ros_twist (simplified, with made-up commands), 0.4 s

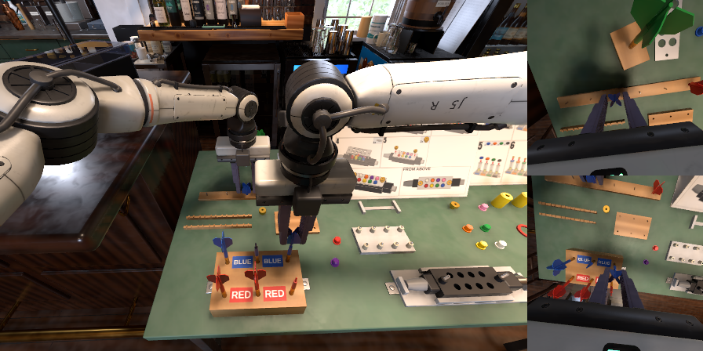R 362 -48 997, 0 0 -100, 6 -100 0, 24. L 582 60 888, 0 0 -100, 5 -100 0, 35. Base. Camera 152 2 1351, 72 1 -69, 2 -100 0

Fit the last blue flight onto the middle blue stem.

right_twist: {linear: {x: 0.000, y: 0.000, z: 0.000}, angular: {x: 0.00, y: 0.00, z: 0.00}}
right_gripper: {position: 0.000}
left_twist: {linear: {x: 0.000, y: 0.000, z: -0.006}, angular: {x: 0.00, y: 0.00, z: 0.00}}
left_gripper: {position: 0.000}
cmd_vel: {linear: {x: 0.000, y: 0.000}, angular: {z: 0.000}}
